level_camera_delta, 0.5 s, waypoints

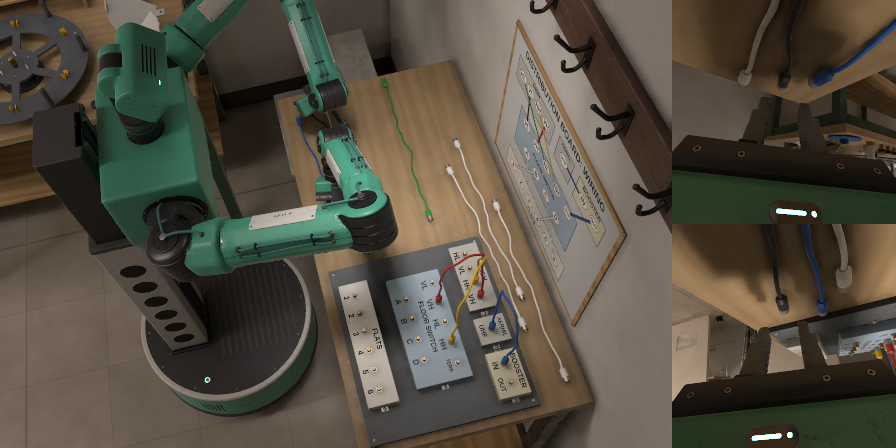R -115 1498 850, 1 75 -66, 100 0 1, 32. L -208 1499 1246, -37 75 55, -83 0 -56, 32. Base. Camera 1542, -7 87 49, 100 9 0

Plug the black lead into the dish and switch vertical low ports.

R502501500 L501500499 B500500500
